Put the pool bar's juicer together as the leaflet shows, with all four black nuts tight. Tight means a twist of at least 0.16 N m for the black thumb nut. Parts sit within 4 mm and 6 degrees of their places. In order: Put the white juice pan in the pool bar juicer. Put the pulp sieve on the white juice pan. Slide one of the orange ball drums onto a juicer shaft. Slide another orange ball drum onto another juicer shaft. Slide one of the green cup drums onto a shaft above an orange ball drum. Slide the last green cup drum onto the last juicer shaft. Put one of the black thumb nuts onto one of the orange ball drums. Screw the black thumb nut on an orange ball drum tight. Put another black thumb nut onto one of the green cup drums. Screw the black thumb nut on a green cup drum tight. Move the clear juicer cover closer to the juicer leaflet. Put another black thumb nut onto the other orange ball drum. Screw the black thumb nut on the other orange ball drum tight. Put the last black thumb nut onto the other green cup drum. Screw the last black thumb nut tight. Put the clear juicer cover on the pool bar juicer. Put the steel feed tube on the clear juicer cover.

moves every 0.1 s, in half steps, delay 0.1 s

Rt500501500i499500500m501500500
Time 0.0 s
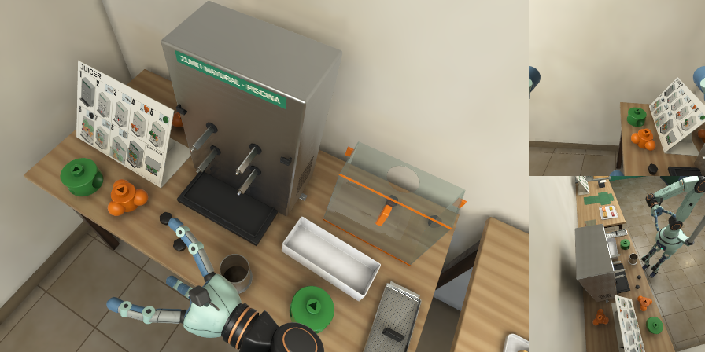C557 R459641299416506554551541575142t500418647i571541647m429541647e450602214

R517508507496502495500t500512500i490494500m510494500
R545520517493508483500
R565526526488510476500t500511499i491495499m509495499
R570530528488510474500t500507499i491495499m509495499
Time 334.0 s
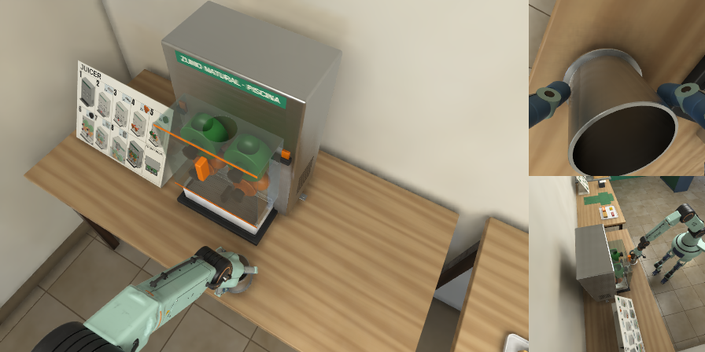C557 R483753333516595528549468581083t500448647i543523647m457523647e439634261

Rm535482488
Ri465482488
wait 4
R498500501
hold
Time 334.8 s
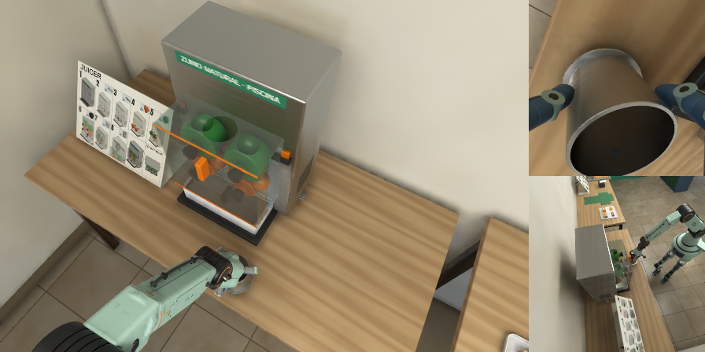C557 R483753333516595527549468581080t500450646i542522646m458522646e439634261

hold
Ri464483488m535483489
hold
R500494500
R499458498
R499418496m536484488
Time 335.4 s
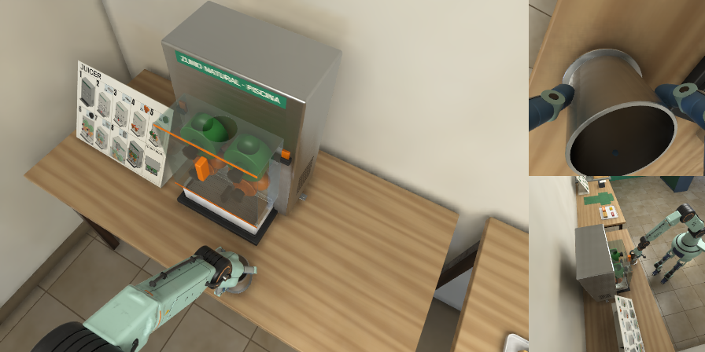C557 R483752333516595527549468581080t500450646i541522646m458522646e439634261

R496398493
R494398490
R488398486
R486400483
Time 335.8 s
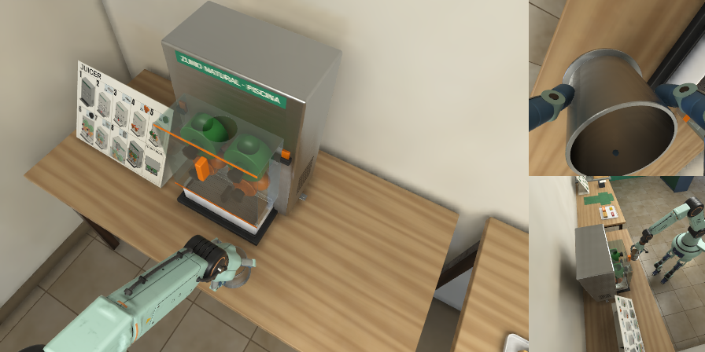C557 R482730331516595528549468581080t500450646i542522646m458522646e435624252

R487404482
R487406482498502501500
R487402482
R486400480
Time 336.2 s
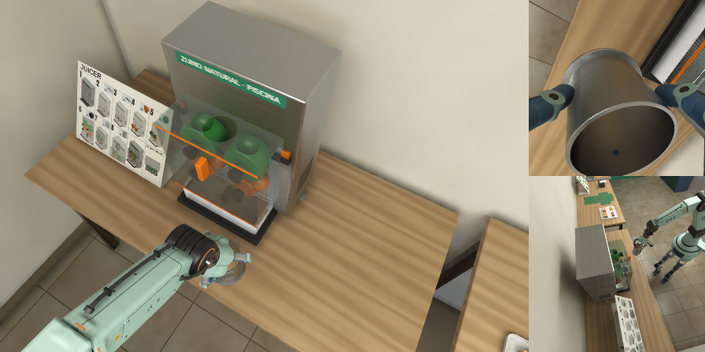C557 R478708327516595528550468581080t500450646i542522646m458522646e428616242

R488402479
R488404479i464484488m536485488
R486404478
R485404476498500501500
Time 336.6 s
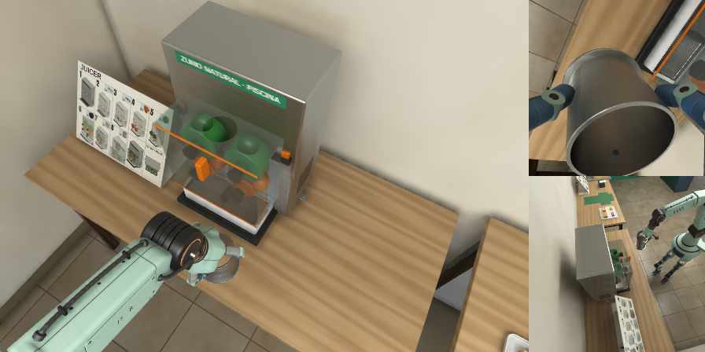C557 R475684322516595528550468581080t500450646i541522646m458523646e422609230

R485404476
R485406476497500500500
R483406477
R479406481
